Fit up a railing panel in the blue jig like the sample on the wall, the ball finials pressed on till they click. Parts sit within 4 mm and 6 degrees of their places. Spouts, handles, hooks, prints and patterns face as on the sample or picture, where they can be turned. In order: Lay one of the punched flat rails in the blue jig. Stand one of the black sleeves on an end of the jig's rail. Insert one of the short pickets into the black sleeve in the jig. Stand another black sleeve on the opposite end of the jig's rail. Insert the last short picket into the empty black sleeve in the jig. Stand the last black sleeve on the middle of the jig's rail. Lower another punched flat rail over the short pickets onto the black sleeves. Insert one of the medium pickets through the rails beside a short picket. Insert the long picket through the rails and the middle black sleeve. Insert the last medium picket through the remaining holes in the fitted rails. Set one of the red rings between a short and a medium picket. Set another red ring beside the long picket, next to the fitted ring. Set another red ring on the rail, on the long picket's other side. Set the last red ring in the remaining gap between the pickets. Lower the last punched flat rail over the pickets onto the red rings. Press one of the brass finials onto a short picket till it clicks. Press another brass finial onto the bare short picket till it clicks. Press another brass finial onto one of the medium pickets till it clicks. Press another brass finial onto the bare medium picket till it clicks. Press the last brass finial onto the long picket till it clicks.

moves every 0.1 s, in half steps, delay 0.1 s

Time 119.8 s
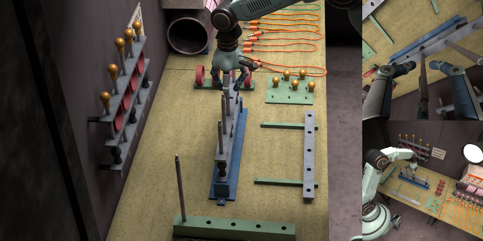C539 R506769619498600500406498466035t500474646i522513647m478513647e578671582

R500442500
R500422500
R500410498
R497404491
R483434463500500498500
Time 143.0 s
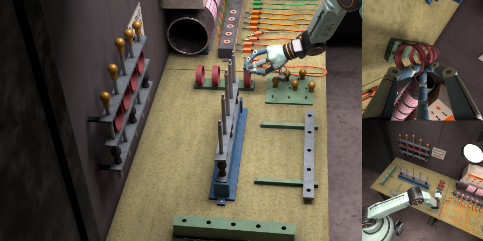C539 R529812706412545515455411507007t500489647i510507646m490507647e602712650

Rt500508497i493495496m508494495
Rt500508496i493494496m508493495
R500498500t500509495i492494495m509492494
R500482500i492493495m509492494
R501464496t500511494i492493494m509492493
R502450474500500502500t500513493i492494495
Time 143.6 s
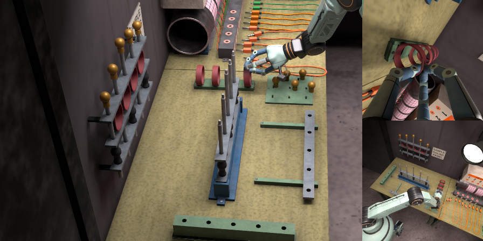C539 R528809705412545515455411508001t500490647i507505644m494505644e603709649

R502448448499500504500t500513493i490493494m511492493
R500456421501498506500t500514493i489493493m511491492
R501468403503498509500
R500476395503500509500m512491492
R500476395501500508500
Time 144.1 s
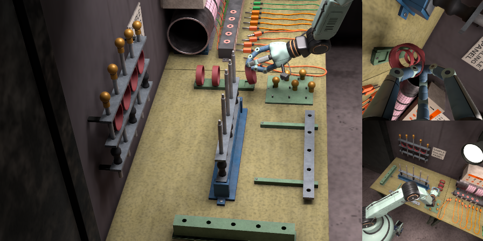C539 R529799687410540516460409507001t500490647i506505644m495505644e601695638

R500476395500498510500
R498478394500498510500t500514492
R498478394501500508500
R496476394501500508500
R492476394502498510500
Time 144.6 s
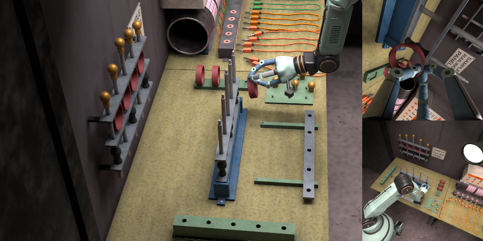C539 R528792658407533517468406506001t500490647i507504644m495505645e595687626

R487478397502498510500
R485478399501498508500
R481476398501498508500
R477478397500500510500
R473478399500500510500
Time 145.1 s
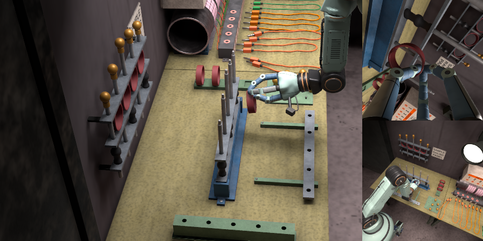C539 R524786630405525517476403504000t500490647i506505644m495505645e587684610

R473478399503498509500
R473476399503498509500
R471476400500500510500
R470478402500500510500
R475480413501500508500
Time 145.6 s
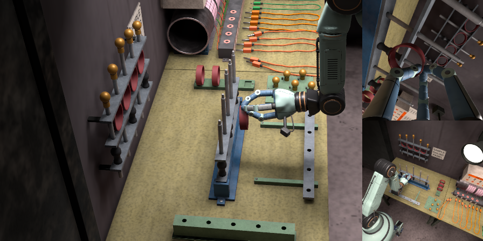C539 R516779600403515517485401502000t500490647i506505644m495505645e580682588

R479482426501500506500
R484486443501498506500
R486490457501498504500
R486494476
R486496488500500502500
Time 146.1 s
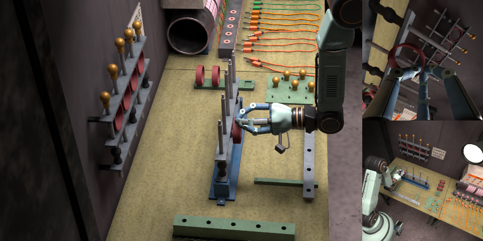C539 R511776586402511517489401501000t500490647i506505644m495505645e580682576

R491498495
R494498499
hold
hold
hold
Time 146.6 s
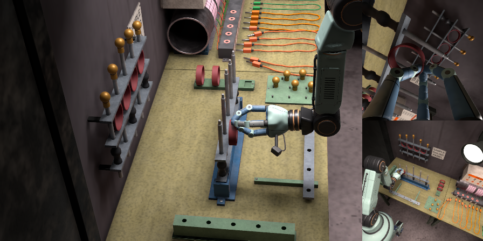C539 R509776585402511517489401501000t500490647i506505644m495505645e579682576

hold
hold
R486500502500504500500t500512493i491494494m509493493
R473500502500506500500t500511494i493495495m508494494
R469500503t500510495i494496496m507494495
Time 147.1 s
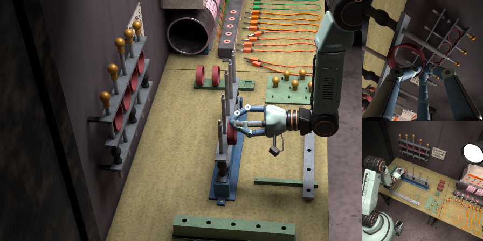C539 R506776585402511519489401501001t500490647i507505644m495505644e579683575

R475500504500502498500t500509496i495496497m506495496
R481502503m505495497
R488502502t500509496i495497497
R492502501m505496497
Rt500509496i496497498
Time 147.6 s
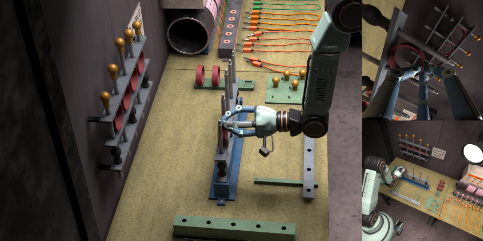C539 R501777586403511520489401501001t500490647i507505644m494505645e578684575

hold
Rt500508496m504496497
hold
R500500500t500506497i497498498m503497498
Rt500502499i499499499m501499499
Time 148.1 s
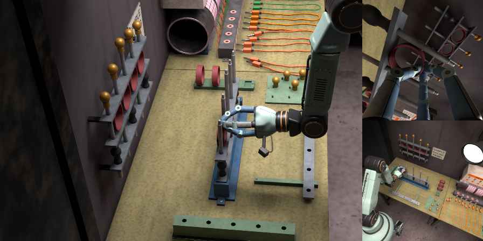C539 R501777586403511520489401501002t500490647i507505645m494505645e578684575

R500502500t500499500i501500500m499500500
Rt500497500i503501500m497501500
Rt500495500i505502500m496502500
Rt500492500i509505501m492503501
Rt500494499i507504501m492503501
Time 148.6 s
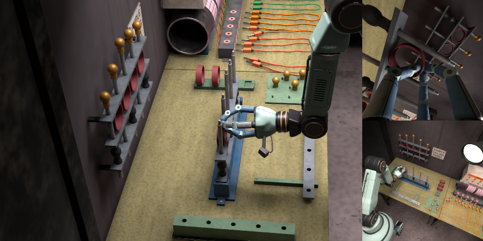C539 R501777586403511520489401501013t500484647i512508645m490507645e578684575

Ri504502501
R504500499t500497500i503501501m495502501
R519500497t500498500
R535500497i502501501
R552502506
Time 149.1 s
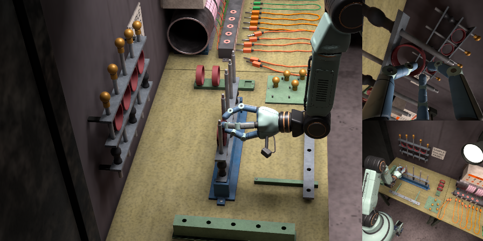C539 R505777586403512520489401501025t500479647i518510646m482510647e578683575

R561508522
R550516554500500498500
R532522584499500496500
R525524601499500494500
R525524601499500494500
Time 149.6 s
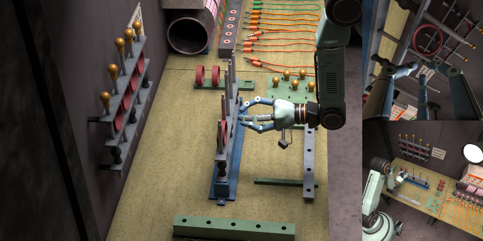C539 R517781602403515520486401502026t500479647i518511647m482510647e578685589

R525524599499500494500
R524524597499500494500
R524524597499500494500
R523524599499500496500
R521524600499498494500
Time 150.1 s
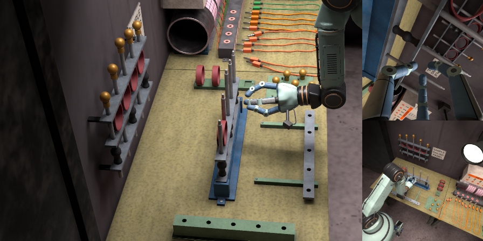C539 R524788629404520519481402503026t500479647i518511647m482510647e584689612

R519524600499498494500
R515526601499500494500
R509526600499500494500
R505524602499500494500
R505524602499500494500
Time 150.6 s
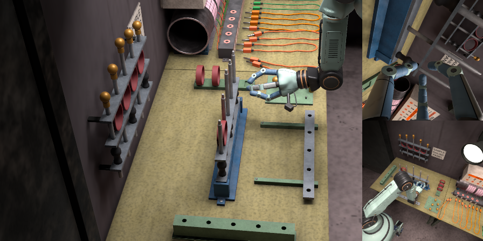C539 R527795656405525517476403504026t500479647i518511647m482510647e592694630

R501524601499500494500
R497522601499500494500
R497524599499500494500
R497524601499502494500
R497524599499502494500
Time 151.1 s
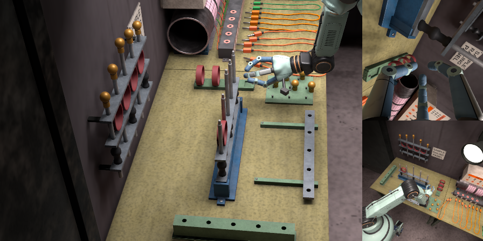C539 R527803686406531517470405505026t500479647i518511647m482510647e598703642

R498522595501500494500
R498520583501500496500
R496518568499500496500
R489516549
R483516532500502498500
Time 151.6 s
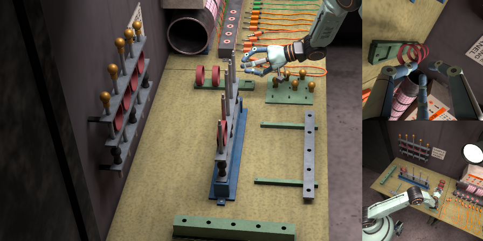C539 R525808704407534515467406506026t500479647i518511647m482510647e602714650

R481514517
R485508508
R490506502
hold
hold
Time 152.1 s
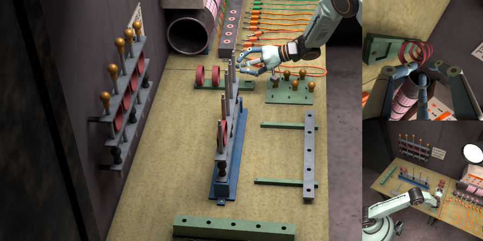C539 R522810707408534516466406506026t500479647i518511647m482510647e600718651

hold
hold
R498500500
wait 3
R488504502t500505500i495497500m505497500
R475508504
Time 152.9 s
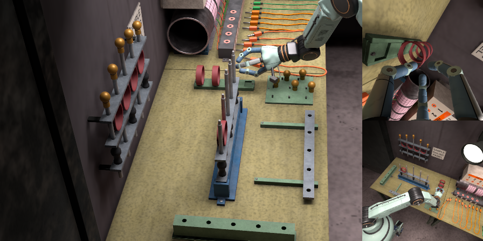C539 R521810707408534516466406506025t500479647i518510647m482510647e600718650

R471512506t500505500i495497500m505497500
R475512506t500505500i495497500m505497500
R481506503t500505500i495497500m505497500
R490502500t500505500i495497500m505497500
R496502501t500505500i495497499m505497499
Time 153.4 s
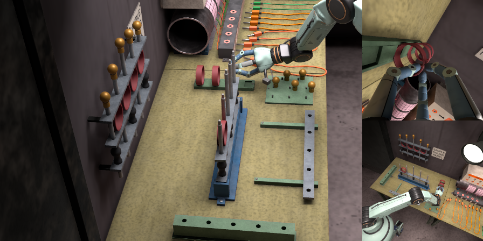C539 R515813708407534516466406506008t500488647i510506647m490506647e597722650

Rt500501500i498498499m502499499
Rt500505497i492494495m508495495
Rt500509494i486491490m514491490
Rt500512493i482489488m517489488
Ri485489489m514489490
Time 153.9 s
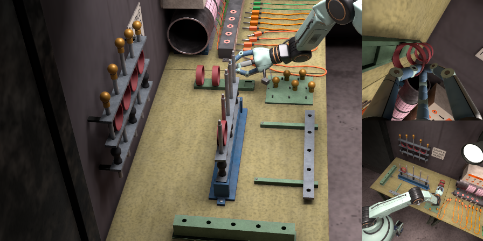C539 R515813708407534516466406505002t500490646i506506646m493506646e597723650

R500500500i487488491
R500486500i488488491
R501466496t500512493m513489491
R508448477i486491491m514491491
R517442454500500502500
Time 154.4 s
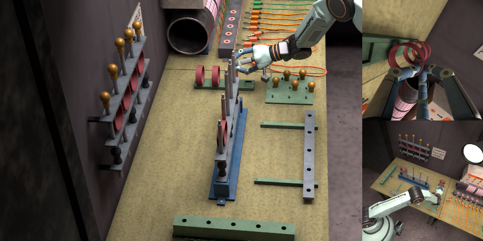C539 R515807706408534516466406506000t500489646i506503645m494503645e598716648

R525454431501498506500
R529466413501498506500
R533472404501500506500i487492490
R533474402501500506500
R531474402501498506500
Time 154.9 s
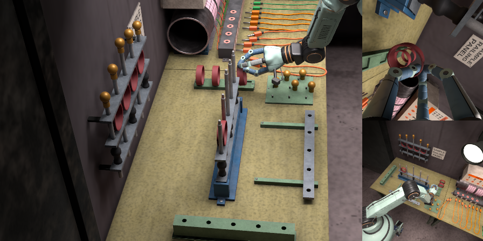C539 R523797683406529517471404505000t500489646i506503645m494503645e598699639

R529474403501498508500
R523474402501498508500
R515474401501498508500
R505472400501498506500
R497472398501500506500
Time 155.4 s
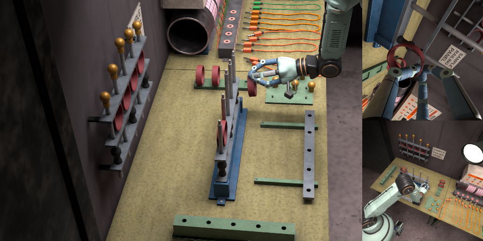C539 R528789657404523517477403504000t500489646i506503645m495503645e595690629

R489472397501500508500
R481474400501498508500
R472474403503498509500
R470476406503500507500
R468474404501500506500
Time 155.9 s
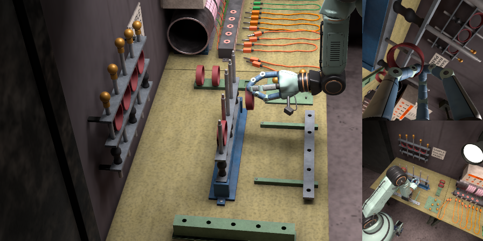C539 R523782630403517518484401502000t500489646i506503645m495503645e587685612

R470476406501498506500
R474478419501498506500
R478482434499500506500
R482486449499500504500
R484488461501498504500
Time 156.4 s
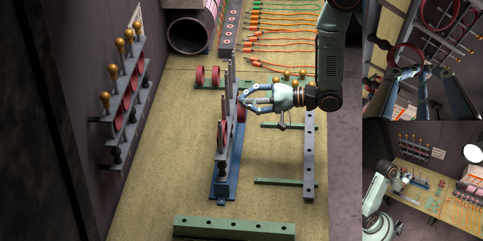C539 R516777610402512518488401502000t500489646i506503645m495503645e582682595

R487492478
R487496490
R490498497
R494498499
hold
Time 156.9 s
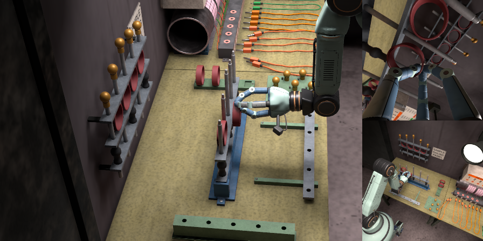C539 R513776606402511517489401501000t500489646i506503645m495503645e581682593

hold
hold
hold
hold
R486498502500504500500t500511495i489494493m511494493
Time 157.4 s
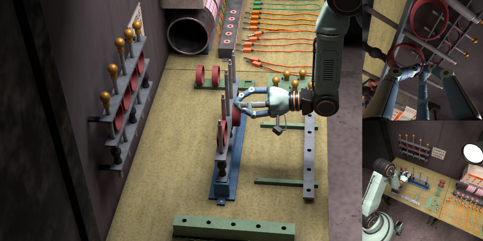C539 R513776607402511517489401501000t500489646i506503645m495503645e582682593

R471498502500506502500t500510495i490495494m509495494
R469498501500506502500t500509496i491495495
R475498502t500509496i492496495m508496495
R481500503t500508496i493496495m507496495
R485502504i493496496m507496496
